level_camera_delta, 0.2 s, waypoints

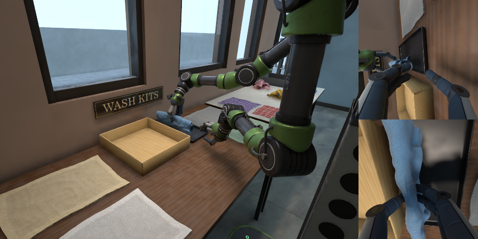R -7 468 1055, -9 99 -11, 65 14 75, 6, tips 0 -23 144, 12 -1 146, -12 0 145. L 149 471 890, -44 50 75, 25 87 -43, 30, tips 0 24 146, 12 -23 147, -12 -23 147. Base. Camera 546, 2 41 91, 100 -4 0

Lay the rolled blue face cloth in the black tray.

R499507499498500502494t500503499i500498499m500498499 L500500500500500500501t500500500i500499500m500500500 B500500500
